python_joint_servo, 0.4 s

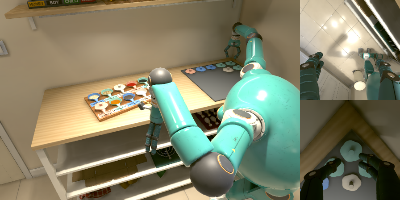R joints 76 111 -84 34 -54 82 -63, 276 -836 941, 3 -10 -99, -99 -10 -2, 42, tips 0 -30 145, 12 29 147, -12 29 147. L joints 120 115 -62 127 -58 105 -45, 323 359 1056, 1 0 -100, 0 -100 0, 126, tips 0 75 145, 12 -74 147, -12 -74 147. Torso joints 392. Base. Camera 74 840 1578, 42 -72 -56, -87 -49 -4
right.servo_j([1.333, 1.939, -1.469, 0.594, -0.948, 1.429, -1.102])
right.gripper.move(0.042)
right.move_thumb(0.000, -0.030, 0.145)
right.move_index(0.012, 0.029, 0.147)
right.move_middle(-0.012, 0.029, 0.147)
left.servo_j([2.090, 2.011, -1.090, 2.217, -1.005, 1.837, -0.780])
left.gripper.move(0.126)
left.move_thumb(0.000, 0.075, 0.145)
left.move_index(0.012, -0.074, 0.147)
left.move_middle(-0.012, -0.074, 0.147)
torso.move(0.392)
base.move(0.000, 0.000, 0.000)

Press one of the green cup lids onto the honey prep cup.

right.servo_j([1.279, 1.905, -1.522, 0.538, -0.850, 1.384, -1.153])
right.move_thumb(0.000, -0.031, 0.145)
right.move_index(0.012, 0.029, 0.146)
left.servo_j([2.090, 2.010, -1.090, 2.217, -1.006, 1.838, -0.780])
